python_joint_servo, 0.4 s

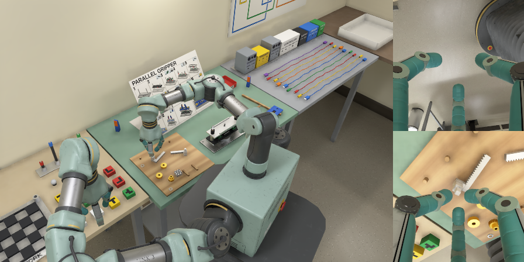R joints 93 28 -94 94 -121 106 29, 523 -121 74, 0 0 -100, -100 -5 0, 20, tips 0 -18 147, 15 9 146, -16 9 146. L joints 140 62 -108 116 -105 131 -83, 353 322 298, 0 0 -100, 0 -100 0, 50, tips 0 33 147, 29 -16 147, -29 -17 146. Torso joints 282. Base. Camera -174 647 1130, 39 -63 -67, -84 -55 3
right.servo_j([1.629, 0.488, -1.642, 1.633, -2.110, 1.849, 0.505])
right.gripper.move(0.020)
right.move_thumb(0.000, -0.018, 0.147)
right.move_index(0.015, 0.009, 0.146)
right.move_middle(-0.016, 0.009, 0.146)
left.servo_j([2.444, 1.074, -1.879, 2.025, -1.832, 2.284, -1.442])
left.gripper.move(0.050)
left.move_thumb(0.000, 0.033, 0.147)
left.move_index(0.029, -0.016, 0.147)
left.move_middle(-0.029, -0.017, 0.146)
torso.move(0.282)
base.move(0.000, 0.000, 0.000)

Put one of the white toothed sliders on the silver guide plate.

right.servo_j([1.593, 0.495, -1.644, 1.631, -2.122, 1.818, 0.512])
right.gripper.move(0.028)
right.move_thumb(0.000, -0.022, 0.147)
right.move_index(0.019, 0.011, 0.146)
right.move_middle(-0.019, 0.011, 0.146)
left.gripper.move(0.051)
